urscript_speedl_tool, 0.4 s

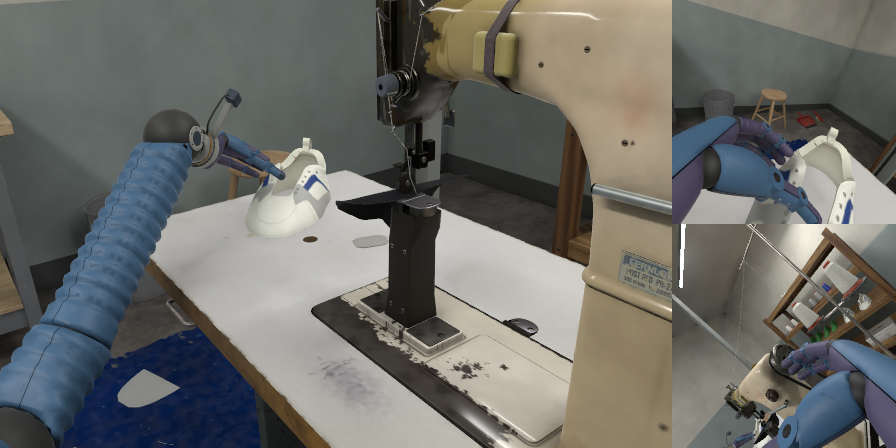R 243 68 119, -62 -12 78, 78 -7 62, 116, tips 15 -27 139, 23 111 142, 6 111 142, -11 111 137. L -135 335 1040, 73 57 38, 46 0 -89, 68, tips 15 0 143, 23 -83 142, 6 -83 143, -11 -83 137. Camera 1176, -2 40 92, 100 4 0

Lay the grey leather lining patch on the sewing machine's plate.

speedl(in_tool([0.094, 0.007, 0.012, 0.00, 0.00, 0.00]), a=5) # right
rq_move(0) # right
set_thumb([0.000, 0.000, 0.000]) # right
set_index([0.000, 0.000, 0.000]) # right
set_middle([0.000, 0.000, 0.000]) # right
set_ring([0.000, 0.000, 0.000]) # right
speedl(in_tool([0.075, -0.002, -0.053, 0.00, 0.01, 0.00]), a=5) # left
rq_move(107) # left
set_thumb([0.000, 0.000, 0.000]) # left
set_index([0.000, 0.000, 0.000]) # left
set_middle([0.000, 0.000, 0.000]) # left
set_ring([0.000, 0.000, 0.000]) # left
